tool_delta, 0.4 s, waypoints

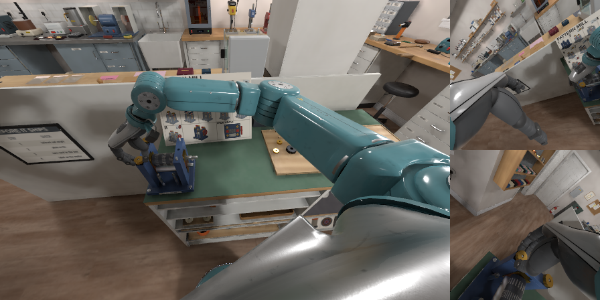R -260 351 279, 0 100 0, -99 0 -12, 17, tips 15 28 124, 24 60 125, 6 61 125. L -376 62 112, 0 100 0, 50 0 -87, 96, tips 15 12 123, 21 -106 124, 4 -106 125. Base. Head -30 48. Camera 1384, 0 74 67, 100 0 0

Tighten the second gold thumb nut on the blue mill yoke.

R501501500500500524485t505531488i497485494m500484492 L500500500 B500500500
